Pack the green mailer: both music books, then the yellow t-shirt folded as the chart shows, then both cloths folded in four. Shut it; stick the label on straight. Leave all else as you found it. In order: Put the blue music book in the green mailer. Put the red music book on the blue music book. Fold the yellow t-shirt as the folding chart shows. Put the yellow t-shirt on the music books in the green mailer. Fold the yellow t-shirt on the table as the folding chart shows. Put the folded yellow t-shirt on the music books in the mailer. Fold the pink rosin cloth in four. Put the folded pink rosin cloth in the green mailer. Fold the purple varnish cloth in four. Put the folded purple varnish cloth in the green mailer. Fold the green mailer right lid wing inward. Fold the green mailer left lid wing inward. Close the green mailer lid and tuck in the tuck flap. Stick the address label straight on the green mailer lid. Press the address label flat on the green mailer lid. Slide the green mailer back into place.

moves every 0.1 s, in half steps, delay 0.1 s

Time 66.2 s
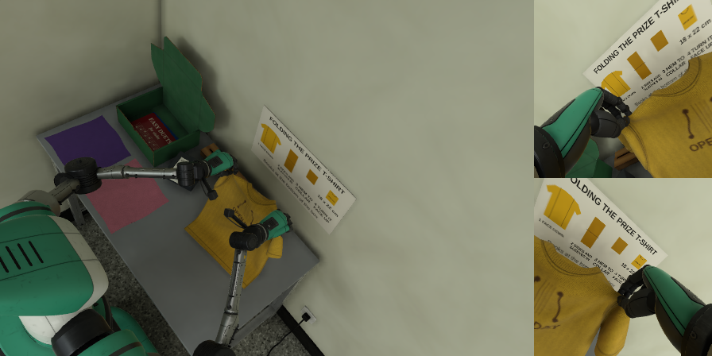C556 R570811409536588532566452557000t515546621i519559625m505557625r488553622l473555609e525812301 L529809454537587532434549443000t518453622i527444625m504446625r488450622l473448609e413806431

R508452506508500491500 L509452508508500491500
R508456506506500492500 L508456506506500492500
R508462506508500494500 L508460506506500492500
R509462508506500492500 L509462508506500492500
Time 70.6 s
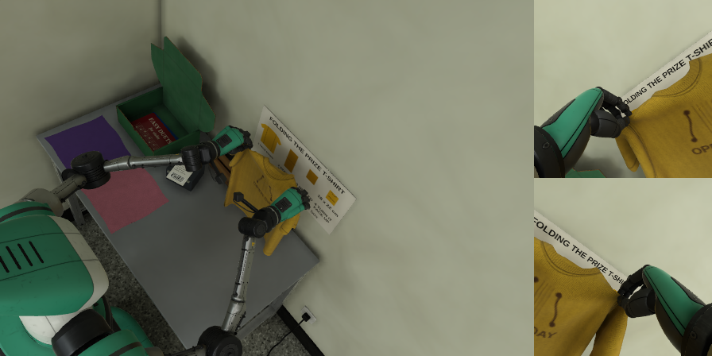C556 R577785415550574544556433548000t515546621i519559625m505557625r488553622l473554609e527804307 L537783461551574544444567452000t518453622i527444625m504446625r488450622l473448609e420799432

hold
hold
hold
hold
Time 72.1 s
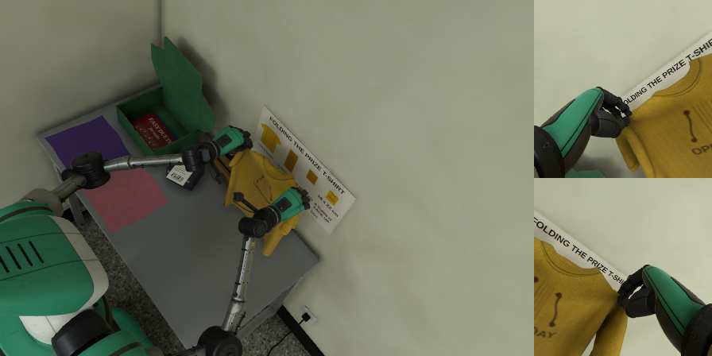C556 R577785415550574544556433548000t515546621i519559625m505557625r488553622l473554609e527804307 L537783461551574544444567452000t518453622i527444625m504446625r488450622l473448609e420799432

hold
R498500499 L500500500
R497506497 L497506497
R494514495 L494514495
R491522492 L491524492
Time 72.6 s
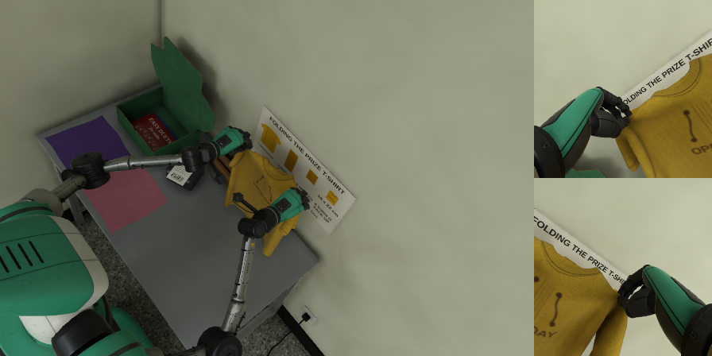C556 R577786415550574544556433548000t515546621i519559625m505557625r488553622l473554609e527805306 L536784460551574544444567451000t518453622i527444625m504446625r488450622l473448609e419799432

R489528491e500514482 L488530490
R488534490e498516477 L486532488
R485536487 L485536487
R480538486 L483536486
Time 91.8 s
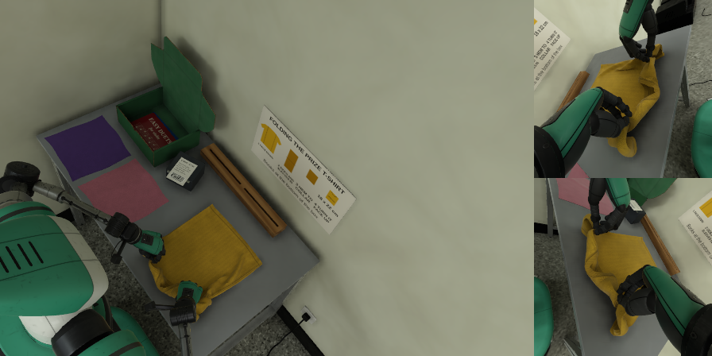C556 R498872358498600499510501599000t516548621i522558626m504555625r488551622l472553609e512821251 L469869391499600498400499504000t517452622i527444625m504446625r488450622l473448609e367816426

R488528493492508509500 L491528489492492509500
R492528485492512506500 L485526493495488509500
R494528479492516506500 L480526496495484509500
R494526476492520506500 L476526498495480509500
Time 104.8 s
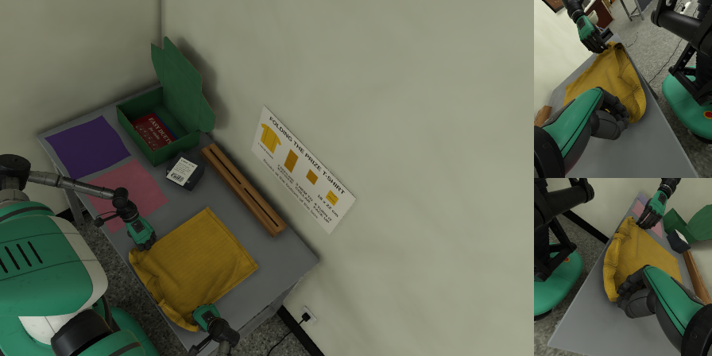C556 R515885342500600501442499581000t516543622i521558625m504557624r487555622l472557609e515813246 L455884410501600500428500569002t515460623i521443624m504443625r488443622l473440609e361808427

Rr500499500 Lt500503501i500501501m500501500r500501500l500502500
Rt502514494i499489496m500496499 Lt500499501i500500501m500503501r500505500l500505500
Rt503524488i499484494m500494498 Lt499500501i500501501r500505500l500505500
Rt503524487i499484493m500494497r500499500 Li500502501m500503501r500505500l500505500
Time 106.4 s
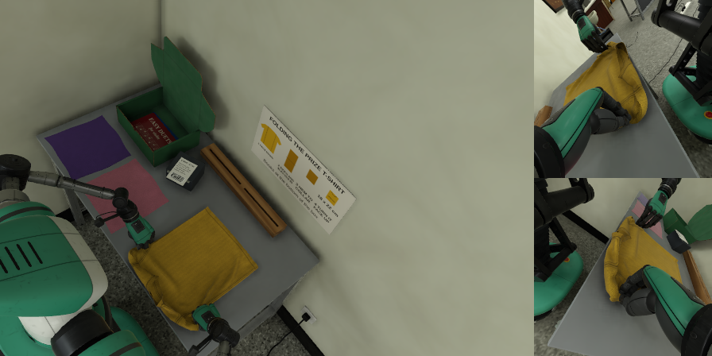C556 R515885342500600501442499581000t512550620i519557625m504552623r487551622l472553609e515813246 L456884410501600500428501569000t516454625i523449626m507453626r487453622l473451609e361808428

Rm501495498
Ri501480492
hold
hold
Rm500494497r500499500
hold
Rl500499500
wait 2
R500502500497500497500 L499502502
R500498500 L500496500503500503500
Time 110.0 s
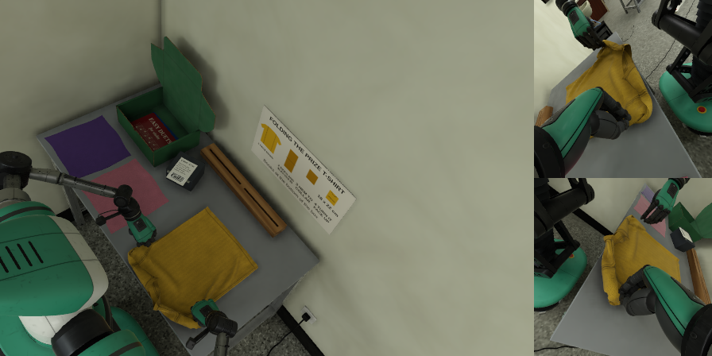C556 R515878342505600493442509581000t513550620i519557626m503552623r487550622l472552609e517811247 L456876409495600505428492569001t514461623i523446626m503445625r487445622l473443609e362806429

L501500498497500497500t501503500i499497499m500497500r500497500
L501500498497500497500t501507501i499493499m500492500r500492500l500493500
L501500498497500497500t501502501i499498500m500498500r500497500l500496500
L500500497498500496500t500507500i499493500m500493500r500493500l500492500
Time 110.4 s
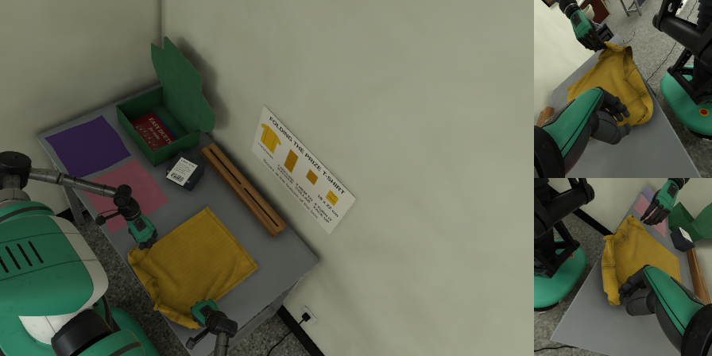C556 R515878342505600493442509581000t513550620i519557626m503552623r487550622l472552609e517811247 L456876409497600503428495569015t514468624i522438626m503438625r487438622l473437609e362806429

L500502497497500495500t501501500i499499500m501498500r500498500l500497500
L501502498495500496500t501507500i499494499m501493500r500493500l500493500
L500502500495500496500t501508501i500492500m500492500r500491500l500492500
L501510498494500495500t500508500m500492500r500492500
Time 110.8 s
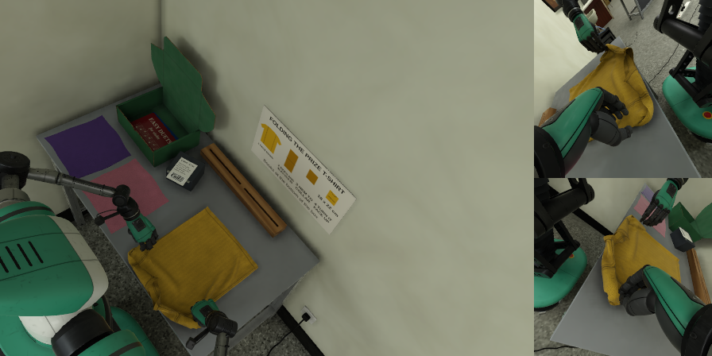C556 R515878342505600493442509581000t513550620i519557626m503552623r487550622l472552609e517811247 L457877408500600500428500569029t515475624i521432625m504431625r487430622l473428609e361806428

L498520499492500491500i500495500
L498524499492500491500
L499522502494500492500
L500514500495500496500
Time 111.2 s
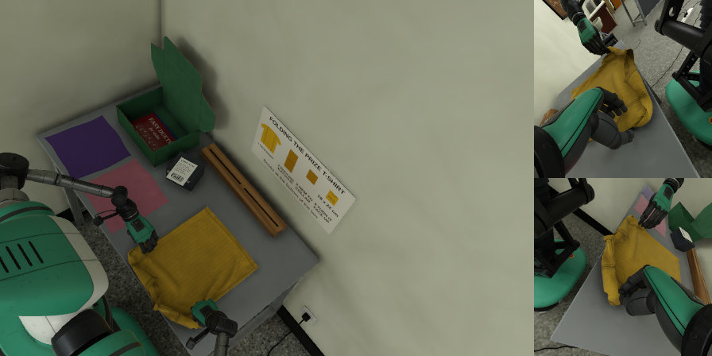C556 R515878342505600493442509581000t513550620i519557626m503552623r487550622l472552609e517811247 L457880408505600496428507569038t515479624i521427625m504426626r487426622l473425609e360808427

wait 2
L500500500
hold
L500502500
L500504500
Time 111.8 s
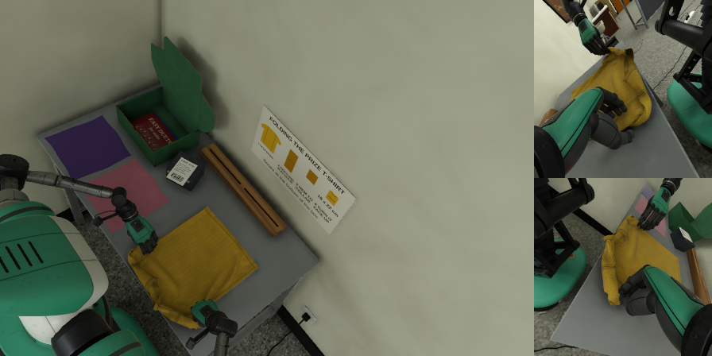C556 R515878342505600493442509581000t513550620i519557626m503552623r487550622l472552609e517811247 L457882408506600494428509569038t515479624i521427625m504426626r487426622l473425609e360808427

L501506498
L501506498
L501506498
L500506500
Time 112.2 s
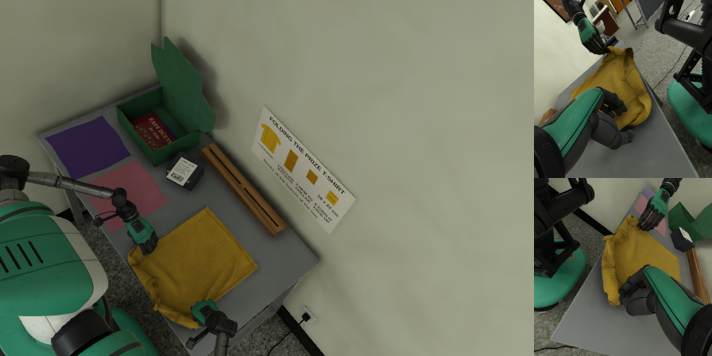C556 R515878342505600493442509581000t513550620i519557626m503552623r487550622l472552609e517811247 L457883408506600494428509569038t515479624i521427625m504426626r487426622l473425609e361809427

L498506499
L498506499
L500506500
L500506500
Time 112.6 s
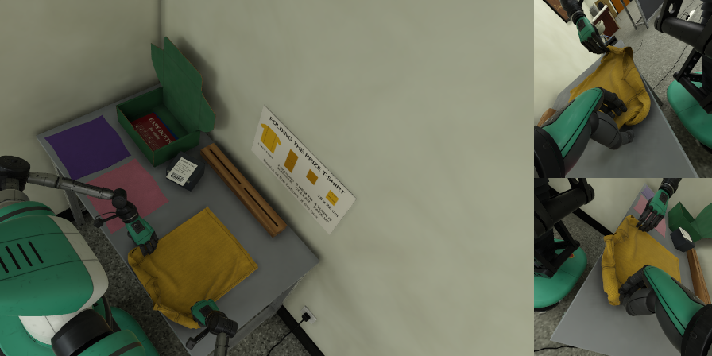C556 R515878342505600493442509581000t513550620i519557626m503552623r487550622l472552609e517811247 L457884408507600494428509569038t515480624i521427625m504427625r487426622l473425609e361809427

hold
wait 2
Lt500499500i500501500m500501500r500505500l500504500
Lt500493499i500504499m500502499r500506500l500506500
Lt501487498i500507499m500504499
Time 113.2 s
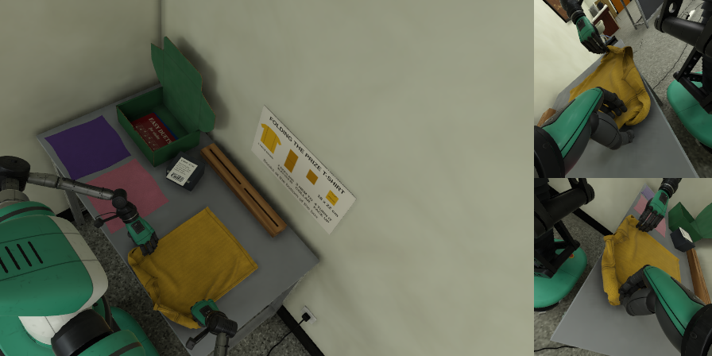C556 R515878342505600493442509581000t513550620i519557626m503552623r487550622l472552609e517811247 L457884408507600494428509569037t515479624i521428625m504428625r487430622l473428609e361809427

Lt501483497i500508499m500504499
Lm500504499r500502500l500502500
Lt499509502i500496501m500498501r500497500l500496500
L497506503t499509502i500497501m500498501r500501500l499500500
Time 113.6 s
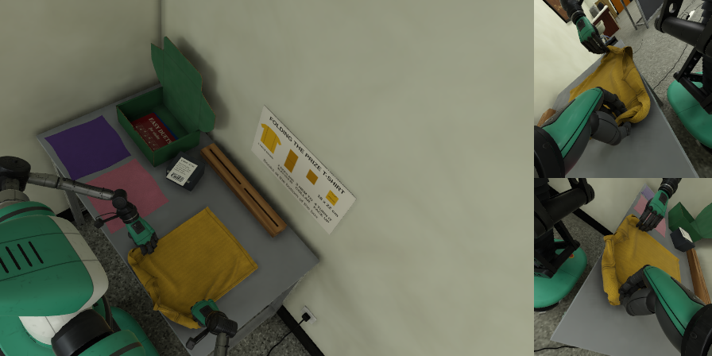C556 R515878342505600493442509581000t513550620i519557626m503552623r487550622l472552609e517811247 L458884407507600494428509569018t516466622i521434624m504432624r487432622l473430609e361810427

Lt500503501i500500501m500499501r500503500l500503500
Lt500504501i500499501m500501501r500500499l500501500
Lr500498500l500499500
Lt500502501i500501500m500503501r500499500l500499500
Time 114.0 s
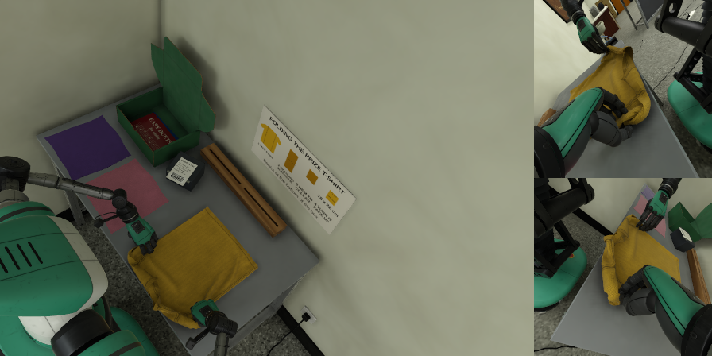C556 R515878342505600493442509581000t513550620i519557626m503552623r487550622l472552609e517811247 L458884408507600494428509569026t515472624i521433625m504431625r487432621l473430609e361810427

Lt500495499i500503499m500501500r500505500l500504500
Lt501487497i500507498m500502499l500505500
L497506500t501484496i500508498m500503499
Lt502482494i500510498m500504499r500502500l500502500
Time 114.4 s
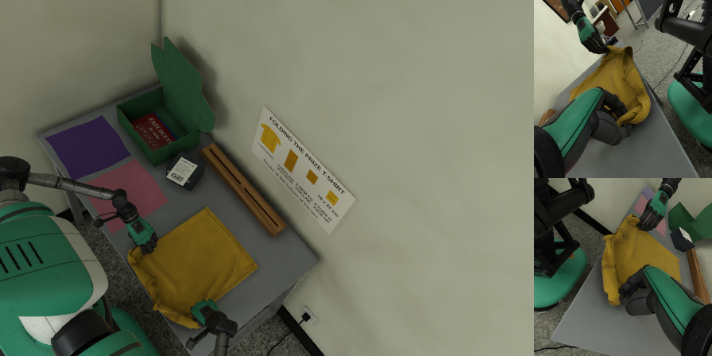C556 R515878342505600493442509581000t513550620i519557626m503552623r487550622l472552609e517811247 L458884407507600494428509569012t516462622i521437624m504434624r487437621l472434609e361810427

Lt501487495i500509498m500504499r500502500l500502500
Lt502484493i499512497m500505499r500502500l500503500
L497506503m500505499r500502500
Lt502482491i499514495m500506498r500502500l500502500
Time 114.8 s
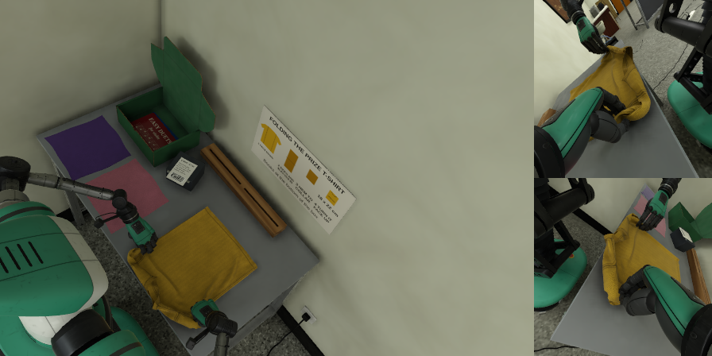C556 R515878342505600493442509581000t513550620i519557626m503552623r487550622l472552609e517811247 L458884407507600494428509569004t516457620i520439624m504438624r487439621l472437609e361810427

Lt503481491i500515495m500506498r500502500l500502500
Lt503480490i500516494r500502500l500502500
Lm500506498r500502500
Lt503480490i499517494l500502500
hold
Lr500501500
Lt503479490m501506498
Lr500501500
Li499518494m500507498r500501500
Lt503478489m500507498r500501500l500501500
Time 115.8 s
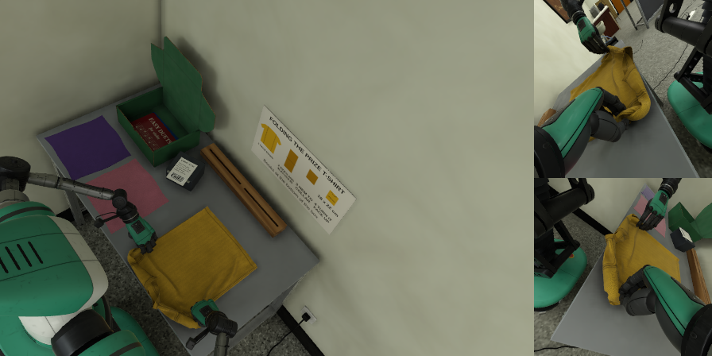C556 R515878342505600493442509581000t513550620i519557626m503552623r487550622l472552609e517811247 L458884408507600494428509569002t516457621i521439625m504440624r487443621l472442609e361810427

Lr500501500
L497508500i499519493m501508498r500502500l500502500
R500498503 L497504500
R500494503498500499500 L497496500503500503500t503477488m500508497
R500490503 L499484502505500507500t503476488i498519493r500501500l500501500
R499488502497500497500 L502472501508500509500
R499486502497500497500 L504464498509500508500i498520492m500508497r500501500
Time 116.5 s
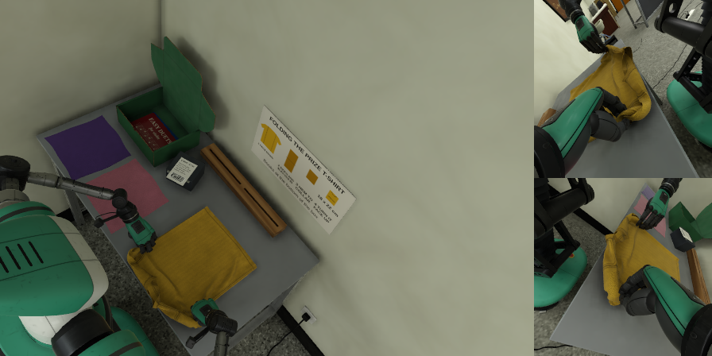C556 R515876342506600492442510581000t513550620i519557626m503552623r487550622l472552609e517811247 L457882408504600496428506569002t516457621i521440626m504441625r487445622l472443609e361808427

R499484502494500498500 L504462498511500509500t503476488l500501500
R500480503494500498500 L504460498509500511500r500501500
R502480504494500495500 L504462501511500512500i499521492m501508497r500501500
R502476504492500494500 L506462500513500513500t504475487l500501500
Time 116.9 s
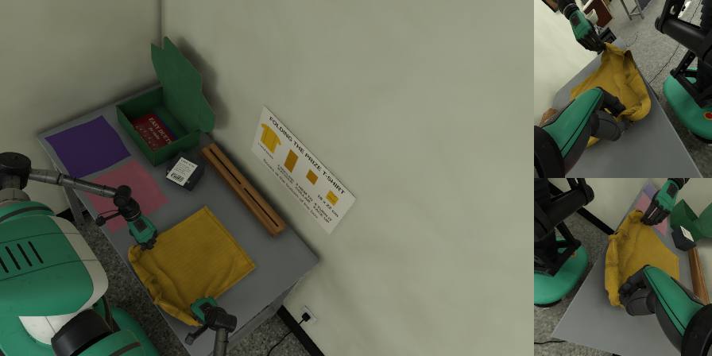C556 R515873343508599489442514580000t513550620i519557626m503552623r487550622l472552609e518811249 L458874408497600503428496569002t515457622i520440626m503441625r487446622l472444609e363806429

R502472504490500494500 L507460501514500514500r500501500
R500466506486500491500 L507458501516500516500t504474487r500501500
R502464507485500490500 L506456502519500518500
R502464507483500489500 L507458504519500518500m500508497r500501500
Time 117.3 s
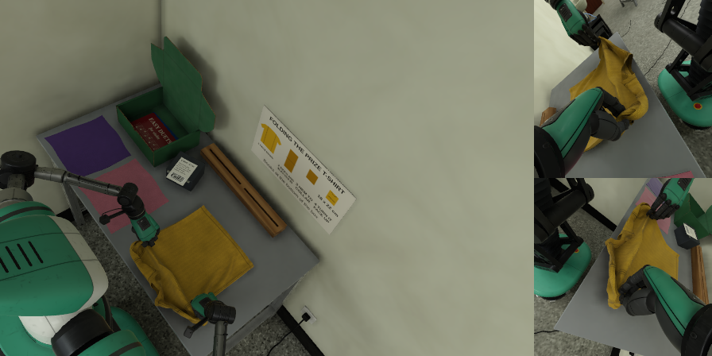C556 R515867343514597481443524579000t513551620i519557626m503552623r487550622l472552609e520811253 L459866408487598514429481568002t515457622i519440626m504442625r487446622l472445609e368807431

R502466504485500490500 L507462504517500517500i501522491
R502470504486500491500 L506470502514500514500r500501500l500501500
R502478504491500492500 L504476501511500512500t503473486m501509496
R500486503494500495500 L503484503506500508500t502472486i494520492r500501500
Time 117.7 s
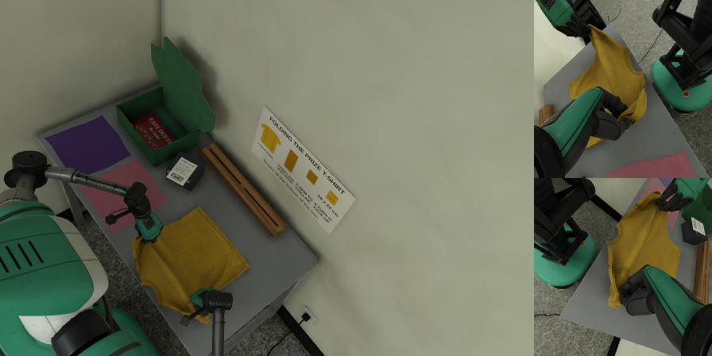C556 R516860344520594471445535576000t513551620i519558626m503552624r487550622l472552609e522812259 L459859409476594524432466565001t518457623i527442626m503441625r487447622l472445609e376808433

hold
Lr500501500
L500500497i497522491m501509496r500502500l500501500
hold
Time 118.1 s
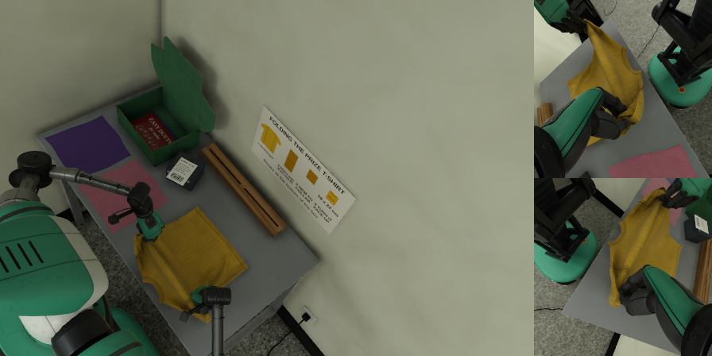C556 R516859344522593470446537575000t513551620i519558626m503552624r487550622l472552609e523812260 L459857410473593526433463564000t515456623i522441626m504442625r487448622l472446609e377808433

Lm500510496
Li490516493m500509496l500501500
Lt504475486
hold
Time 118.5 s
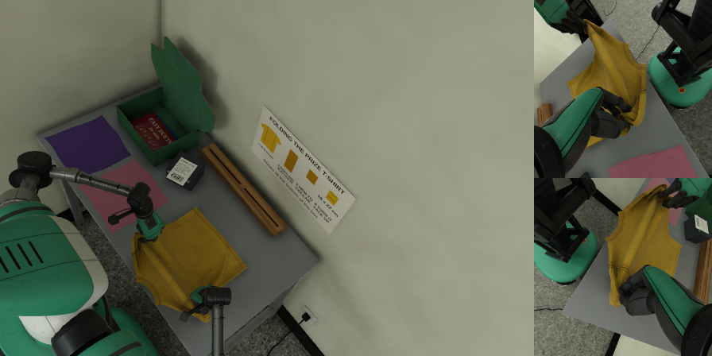C556 R516859344522593470446537575000t513551620i519558626m503552624r487550622l472552609e523812260 L460857409473593526433463564000t515454622i528445626m504444625r487449622l472447609e377809433

Lt505475486i492518492
hold
Li495520491
Lt508475487
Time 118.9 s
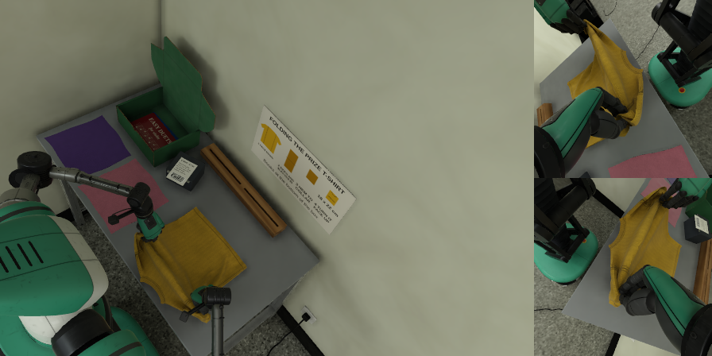C556 R516859344522593470446537575000t513551620i519558626m503552624r487550622l472552609e523812260 L460857409473593526433463564000t510453621i519442626m503441626r487449622l472448609e377809433

R500498500
hold
hold
hold
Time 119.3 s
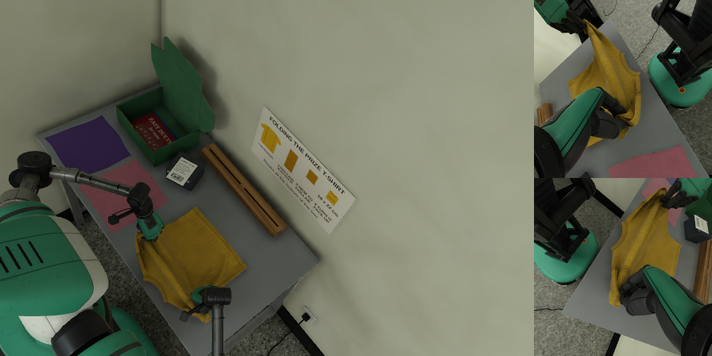C556 R516859344522593470446537575000t513551620i519558626m503552624r487550622l472552609e523812260 L460857409473593526433463564000t509454621i518442626m503441626r487449622l472448609e377809433

hold
hold
hold
hold
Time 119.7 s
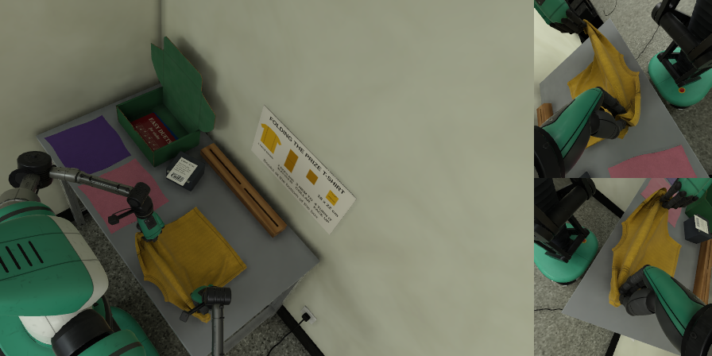C556 R516859344522593470446537575000t513551620i519558626m503552624r487550622l472552609e523812260 L460857409473593526433463564000t509454621i518442626m503441626r487449622l472448609e377809433

hold
hold
hold
hold
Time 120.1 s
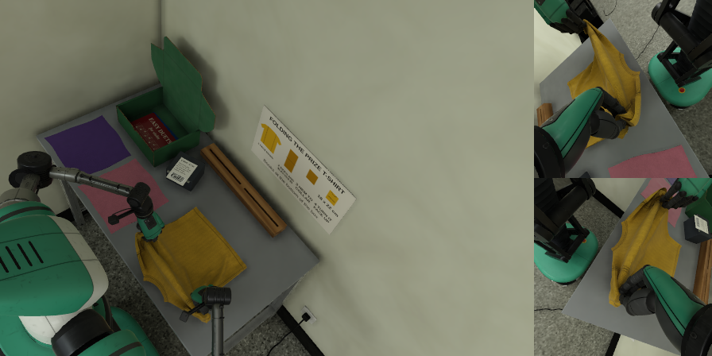C556 R516859344522593470446537575000t513551620i519558626m503552624r487550622l472552609e523812260 L460857409473593526433463564000t509454621i518442626m503441626r487449622l472448609e377809433

hold
hold
hold
hold
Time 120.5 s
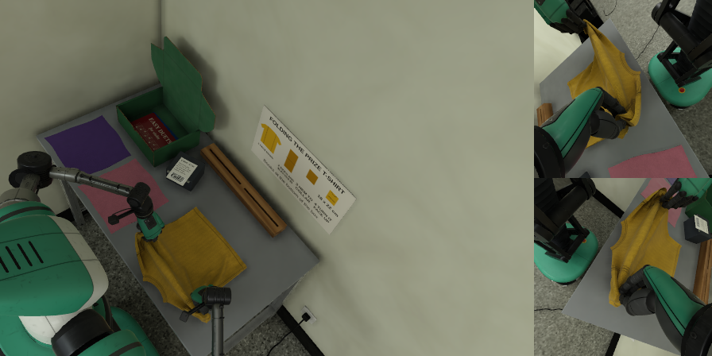C556 R516859344522593470446537575000t513551620i519558626m503552624r487550622l472552609e523812260 L460857409473593526433463564000t509454621i518442626m503441626r487449622l472448609e377809433

hold
hold
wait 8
R503506500498500499500 L503506500502500501500
R507512501497500497500 L507512501503500503500
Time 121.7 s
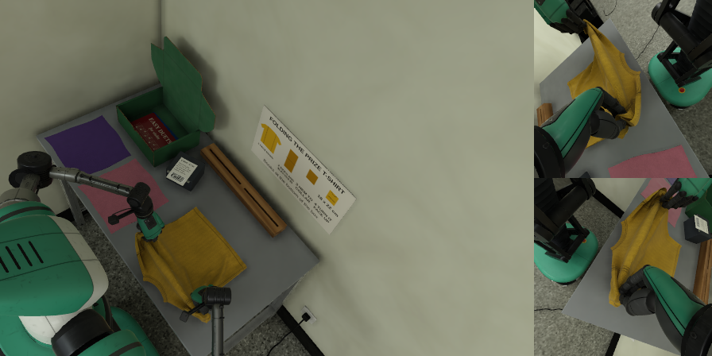C556 R517859344522593470446538575000t513551620i519558626m503552624r487550622l472552609e523812260 L460858409473593526433462564000t509454621i518442626m503441626r487449622l472448609e377809433

R512516502495500496500 L512518502505500504500
R514520502494500495500 L513522503506500505500
R517524501494500495500 L515526504506500505500
R517526501493500496500 L516528503506500505500
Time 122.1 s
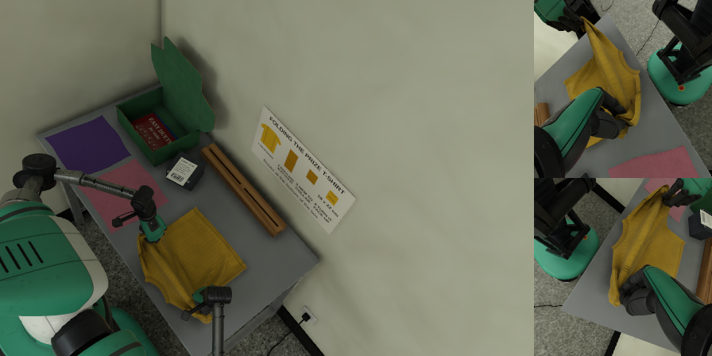C556 R520864344525591466447542574000t513551620i519558626m503552624r487550622l472552609e523814262 L462862410470591529435458563000t509454621i518442626m503441626r487449622l472448609e382812432

R516526503493500496500 L517530501506500505500
R515528504495500496500 L517530501505500504500
R513528506498500496500 L517528501503500503500
R510528506497500497500 L516526500
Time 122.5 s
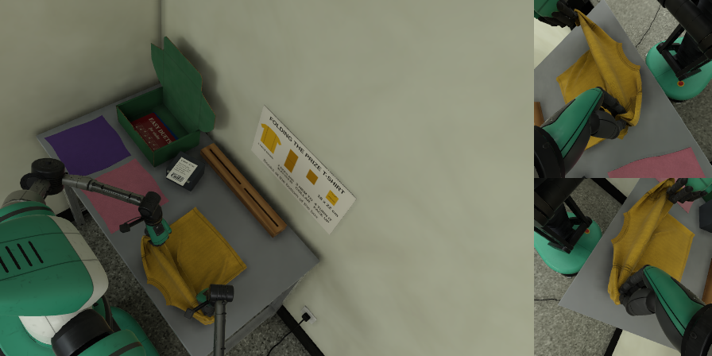C556 R522869345527589463448546572000t513551620i519558626m503552624r487550622l472552609e522816265 L465868411467589532436454561000t509454621i518442626m503441626r487449622l472448609e387815431

R505526512498500499500 L517526499
R500526518 L515526497
R492528525 L518526494
R490526528 L518524494
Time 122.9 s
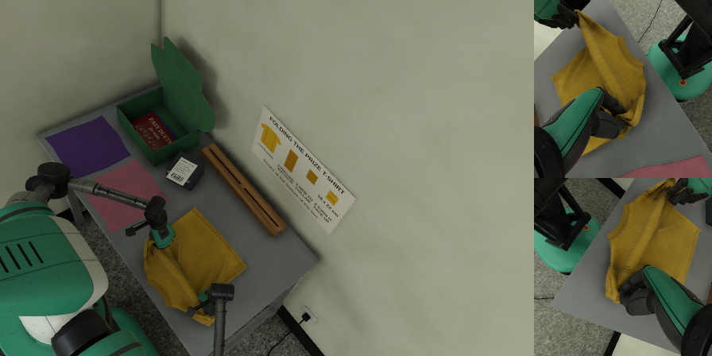C556 R523874348527588462448547572000t513551620i519558626m503552624r487550622l472552609e522819269 L469873411467589532436454561000t509454621i518442626m503441626r487449622l472448609e390818429

R488524527 L516522493
R488522524 L515520494
R488520524504500501500 L515520492497500497500
R488518524507500504500 L515516492495500493500
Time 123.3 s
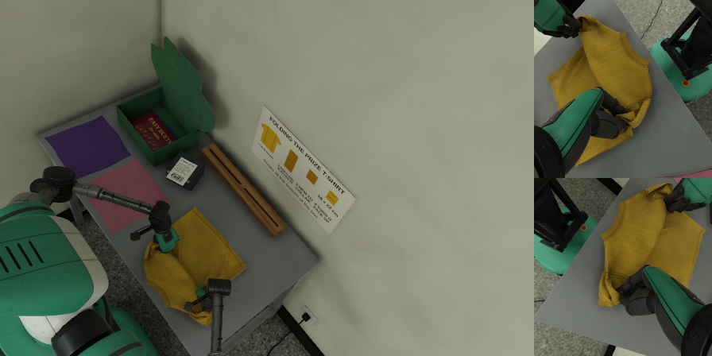C556 R521880354527588462448547572000t513551620i519558626m503552624r487550622l472552609e520822274 L472878409467589532436454561000t509454621i518442626m503441626r487449622l472448609e394820427

R486516522509500505500 L512514492494500492500
R489514519510500506500 L512512492492500491500
R492510516508500506500 L509512492494500492500
R493508512506498505500 L507508495494500495500
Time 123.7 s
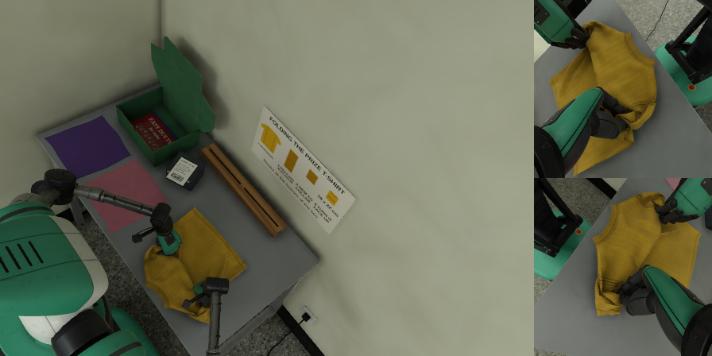C556 R518883358523592467447540574000t513551620i519558626m503552624r487550622l472552609e519824275 L475881407472592528434460563000t509454621i518442626m503441626r487449622l472448609e393821426

L504504498
hold
hold
hold
Rt506517491i501481492m501495498r500501500l500501500 Lt509478489i501519492
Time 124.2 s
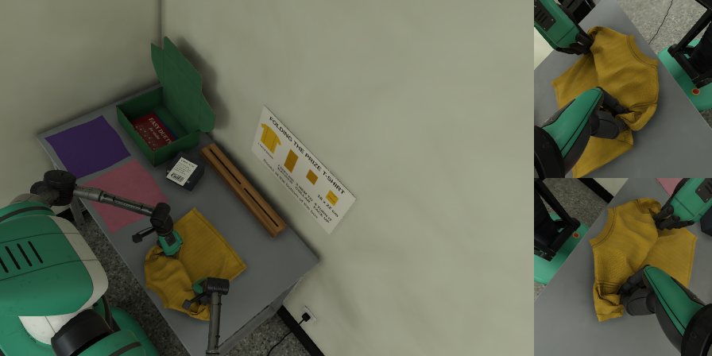C556 R517884359522593469445538575000t513551620i519558626m503552624r487550622l472552609e519824275 L476882407473593526433463564000t509454621i518442626m503441626r487449622l472448609e393822426

Rt504505498i501488496m501499500r500504500l500504500 Lt508490496i502512495m501507497r500497500l500497500
Rt502491503i500496498m500503501r500507500l500506500 Lt506504502i502504499m501503499r500494500l500495500
Rt500486504i498500499m500505501r500507500l499506500 Lt506509503i502501499m501502499r500493500
Rt501484504m500504501l500504500 Lt506510503l500495500
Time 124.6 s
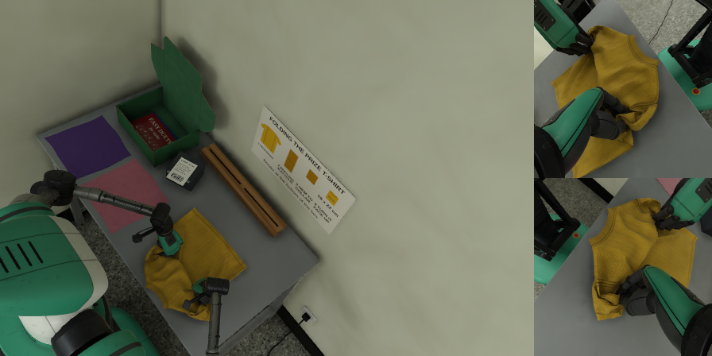C556 R517884359522593469445538575000t514545622i521557626m504554624r487556622l472557609e519824275 L476882407473593526433463564002t511459623i521443626m504442625r487444622l473443609e393822426

Rt502487504 Lt506507502m501501500
R500498500t501493501i500503500m500504500r500503500l501504500 Lt504507501i501497500m501498500r500497500l500495500
Rt500498500m500503500 Lt502506500m500497500l500497500
Rt500501499 Lt500502499i500497500
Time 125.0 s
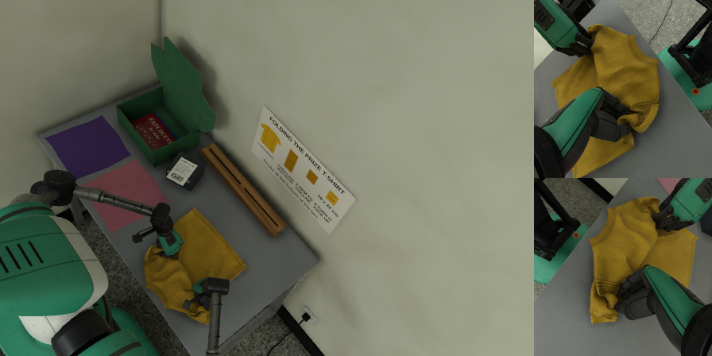C556 R517884359522593469445538575011t515533625i521559625m504559625r487560622l472561609e519824275 L476882407473593526433463564012t517468625i521441625m505442625r487441622l473438609e393822426

Lt498498499m500497500
Rt500498500i500503501m500503501r500503500l500503500 Lt498500500i500496500m500495501r500497500l500497500
R500498500i500503500m500503500 L500498500i500495500m500494501
Li500495501
Rm500501500 Lm500496501
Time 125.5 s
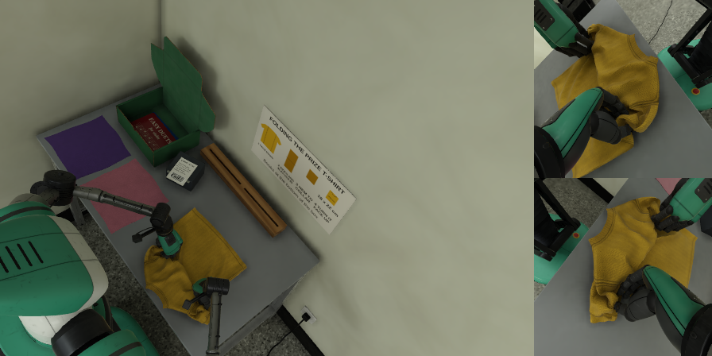C556 R517884359522593469445538575014t515532624i521561625m504562625r487563622l472565609e519824275 L476882407473593526433463564017t515469625i521438625m504437625r487438622l473435609e393822426

R500498500t500497500i500503500m500503500r500503500l500503500 L500498500t500503500i500495501m500495501r500497500l500497500
Lm500495501
R500490500503502503500t500495500i500505500m500504500r500504500l500504500 L500492500498500499500t500504500i500494500m500493501r500496500l500496500
R503480500506504505500t500497500 L500480503495498496500i500495500m500495500
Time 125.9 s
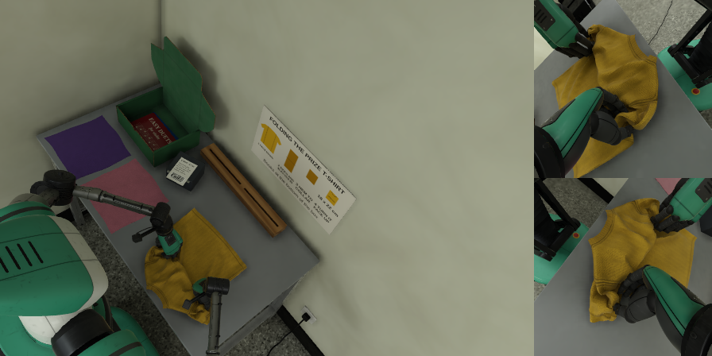C556 R518883359522593470446537575021t515529625i521565625m504565625r487566622l472568609e519824275 L476881407473593526433463564025t515472625i521433626m504432626r487434622l473432609e393821427

R507464498510508506500t500496500i500504500m500504500r500504500l500503500 L499464507492492491500t500504500i500494500m500494500r500496500l500496500
R513452497512512507500 L498452514489488488500i500499500m500499500
R517448496514514509500i500502500l500502500 L497448519487486487500i500501500m500502500
R521452497515516507500 L499454523489484488500i500503500
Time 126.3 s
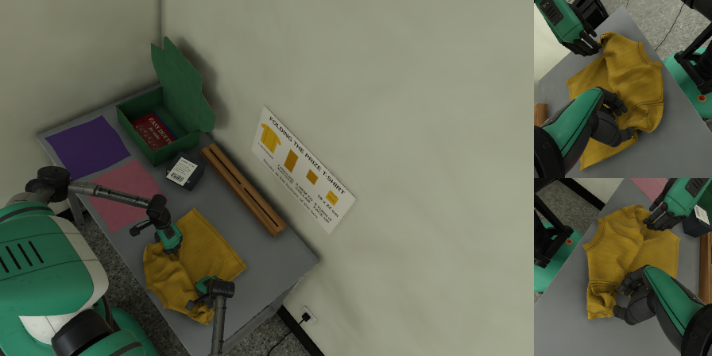C556 R520874359515596476450528582028t515525624i521569625m504569625r487570622l472571609e520821270 L476872409479596517426473562032t515475625i521429626m504429626r487431622l473428609e387818429

R528458498515518507500t500499500l500501500 L501460530492482488500
R537462500515520507500 L503460539492478488500e470476511
R544462500515524507500 L506462546492476485500
R548462501515526504500 L505462554492474485500
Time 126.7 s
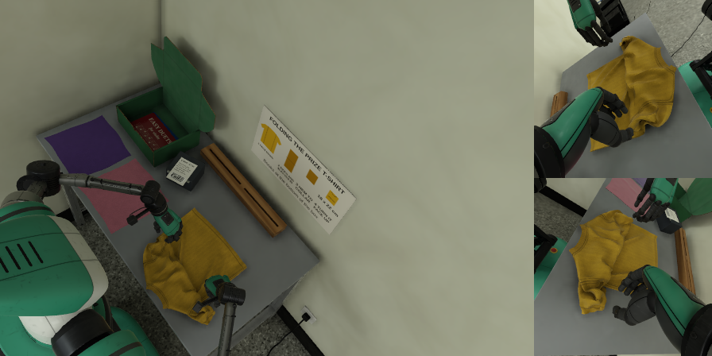C556 R526866360507599485461516591030t515524624i521569625m504569625r487570622l472572609e520818264 L477864417487599509415484551030t515476625i521431626m504430626r487430622l473428609e381814430

R551464501515526504500 L505466556493474486500
R551466501515526504500 L504466558495474488500
R550470500513526503500 L505470554495474488500
R546474502512524502500 L504474551496476489500
